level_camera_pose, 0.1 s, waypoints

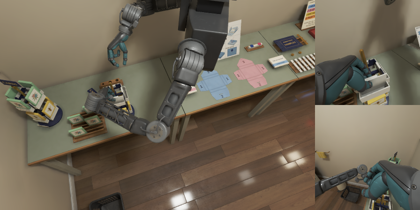R -187 695 599, 16 81 -57, -96 -1 -30, 19, tips 15 29 124, 23 64 125, 6 64 125, -10 41 66. L -282 982 573, 34 94 10, 32 -1 -95, 5, tips 16 -37 124, 24 -57 125, 7 -57 125, -10 -42 56. Base. Camera 1311, -1 88 47, 100 1 0
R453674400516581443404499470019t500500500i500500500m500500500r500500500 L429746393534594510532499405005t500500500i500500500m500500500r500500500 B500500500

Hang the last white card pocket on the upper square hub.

R453674400517581443404499470020i500501501m500499500 L428749396533594511532499405000t501486495i498506498m499506497
